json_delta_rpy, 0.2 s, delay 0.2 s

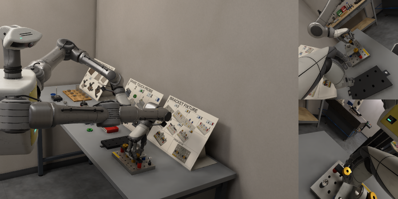R 590 92 77, 0 -2 -100, -85 -53 1, 21, tips 15 31 134, 27 68 136, 6 69 136, -11 47 60. L 549 366 154, 0 0 -100, -36 93 0, 36, tips 14 -25 134, 26 -76 135, 7 -77 135, -11 -43 71. Base. Camera 276 -1263 815, 24 92 -31, 97 -23 7

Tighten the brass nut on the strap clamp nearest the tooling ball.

{"right": {"position": {"x": -1.5, "y": -2.2, "z": -0.2}, "rotation": {"roll": -0.5, "pitch": 0.3, "yaw": -21.8}, "grip": 0.06, "index": {"index_x": -0.1, "index_y": -0.6, "index_z": -1.0}}, "left": {"position": {"x": 0.3, "y": -0.3, "z": 0.0}}}
